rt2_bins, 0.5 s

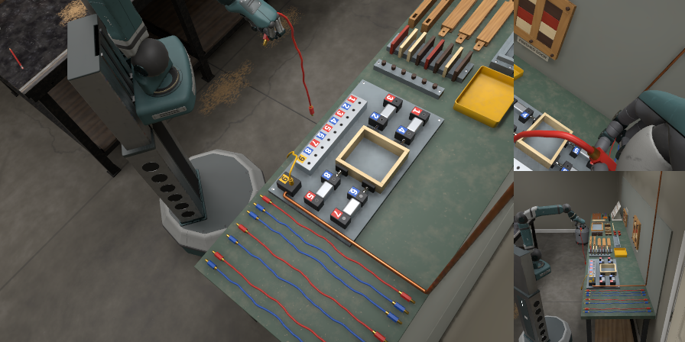R 409 -240 1359, 13 15 -98, 60 -80 -5, 0, tips 12 35 106, 19 54 109, 7 45 63. Base. Camera 327 -1014 2100, -3 50 -87, 96 -22 -16

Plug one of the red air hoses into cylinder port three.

0 128 128 128 128 128 128 255 128 128 128 128 128 128 128 128 128 128 128 128
